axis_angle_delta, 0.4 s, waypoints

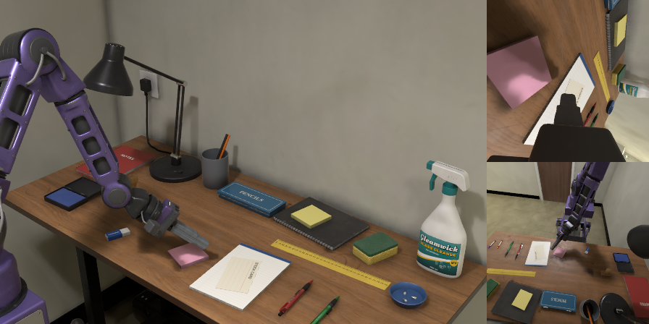R 493 -128 60, 55 -52 -65, 48 -43 76, 0. Camera -397 -1036 912, 67 59 -45, 65 -76 -2

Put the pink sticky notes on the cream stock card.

position: 0.7 3.7 -0.6; rotation: 0.13 0.14 0.98 15.1
